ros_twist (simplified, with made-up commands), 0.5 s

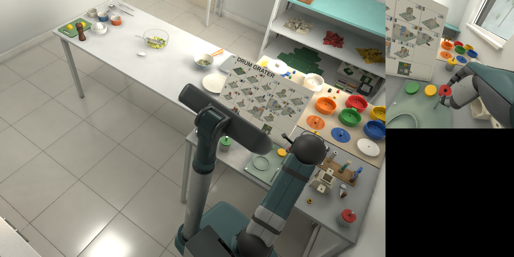R 632 205 1009, 4 33 -94, 99 -13 0, 17, tips 16 25 124, 15 70 125, 6 44 67. Base. Camera -336 -53 2150, 45 44 -78, 77 -64 7

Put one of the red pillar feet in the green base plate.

twist: {linear: {x: -0.001, y: -0.001, z: -0.016}, angular: {x: 0.01, y: -0.01, z: -0.01}}
gripper: {position: 0.002}
thumb: {thumb_x: 0.000, thumb_y: 0.000, thumb_z: 0.000}
index: {index_x: 0.000, index_y: 0.000, index_z: 0.000}
middle: {middle_x: 0.000, middle_y: 0.000, middle_z: 0.000}
cmd_vel: {linear: {x: 0.000, y: 0.000}, angular: {z: 0.000}}
